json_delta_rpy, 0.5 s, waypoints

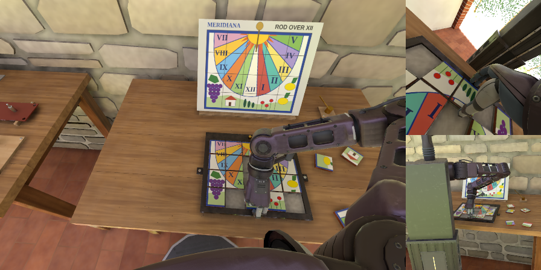R 232 -200 871, 2 0 -100, -97 24 -2, 57, tips 12 -1 105, 20 68 105, 5 69 105, -9 36 48, -18 34 43. Base. Camera 121 -16 1433, 55 -11 -83, -19 -98 0

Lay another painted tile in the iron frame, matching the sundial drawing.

{"arm": {"position": {"x": -0.3, "y": 0.2, "z": 10.6}, "grip": 0.79, "thumb": {"thumb_x": 0.2, "thumb_y": 2.7, "thumb_z": -0.8}, "index": {"index_x": 0.0, "index_y": 8.8, "index_z": 0.0}, "middle": {"middle_x": -0.2, "middle_y": 8.6, "middle_z": 0.0}, "ring": {"ring_x": 0.0, "ring_y": -1.0, "ring_z": 5.0}, "little": {"little_x": 0.9, "little_y": -1.6, "little_z": 4.4}}, "base": {"forward": -0.6, "left": 0.0, "turn_left": 0.0}}
